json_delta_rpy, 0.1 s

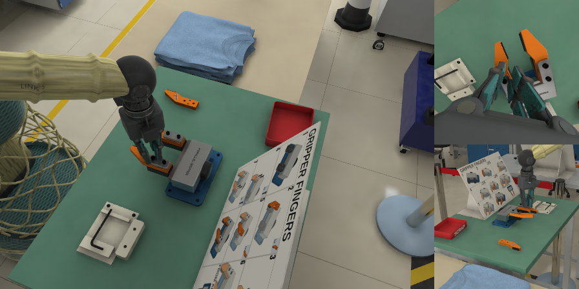R 741 -16 102, 0 0 -100, 62 79 0, 16. Camera 1060 -401 787, -21 55 -81, 92 38 2

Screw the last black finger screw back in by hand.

{"arm": {"position": {"x": -0.3, "y": -3.4, "z": 0.4}, "rotation": {"roll": 0.3, "pitch": 0.3, "yaw": 12.2}}}
